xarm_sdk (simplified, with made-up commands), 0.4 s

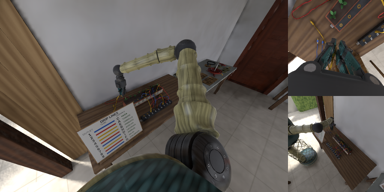R 738 -411 277, 0 2 -100, -93 -35 0, 12. Base. Head -45 42. Camera 109 -61 858, 52 -53 -67, -71 -70 0
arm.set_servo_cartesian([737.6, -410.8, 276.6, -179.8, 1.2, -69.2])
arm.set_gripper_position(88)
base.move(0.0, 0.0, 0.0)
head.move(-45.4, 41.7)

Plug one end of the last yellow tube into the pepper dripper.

arm.set_servo_cartesian([745.5, -502.4, 239.6, -179.7, 15.1, -64.6])
arm.set_gripper_position(4)
head.move(-45.3, 41.7)
